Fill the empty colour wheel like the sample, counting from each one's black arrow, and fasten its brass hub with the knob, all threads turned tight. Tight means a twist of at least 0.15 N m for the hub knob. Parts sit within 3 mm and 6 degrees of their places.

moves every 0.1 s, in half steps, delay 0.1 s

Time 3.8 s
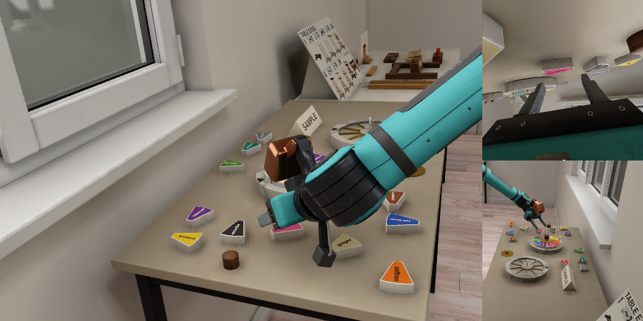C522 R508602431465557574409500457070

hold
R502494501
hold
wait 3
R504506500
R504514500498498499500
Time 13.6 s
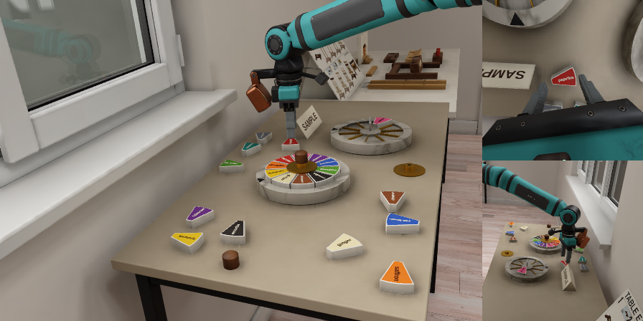C522 R521603536500600501486501401061

hold
hold
hold
R500504500498500500500
R498512500
R498518500
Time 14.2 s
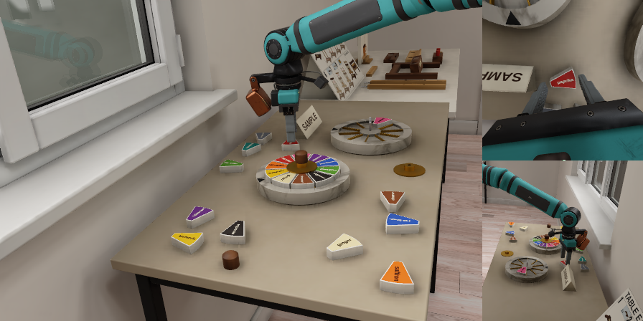C522 R521604536500600500486500401061

R500522498
R502518498
R502512498
R502506498
hold
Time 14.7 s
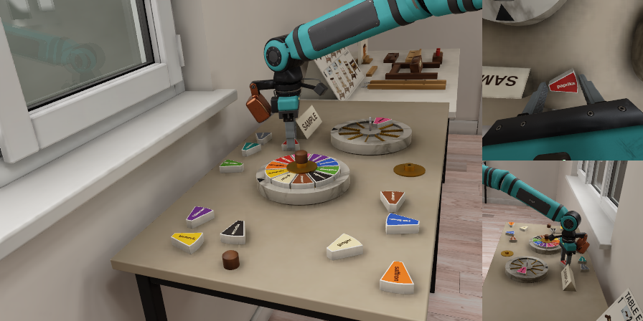C522 R520609536500600499486500401061

hold
hold
R502496498500500500485
hold
hold
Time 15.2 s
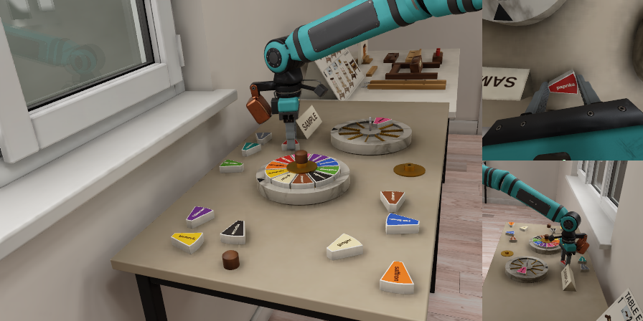C522 R520609536500600499486499401053

hold
R500492498
R500478498502500502490
R502458500503502504500
R512428502507518507500
R523406505508540511500
R536406508508564511500
